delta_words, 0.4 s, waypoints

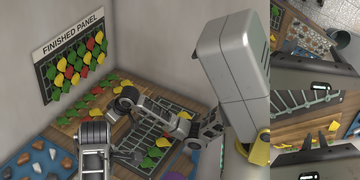R -101 976 898, -36 89 27, -59 1 -81, 24. L -86 742 453, 0 100 0, -23 0 -97, 110. Base. Camera 1042, 0 67 74, 100 1 0

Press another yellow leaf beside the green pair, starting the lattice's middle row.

R left 77 up 2 near 33 tipnear 1 ccw 2 tipright 1 L right 0 tipaway 0 B500500500
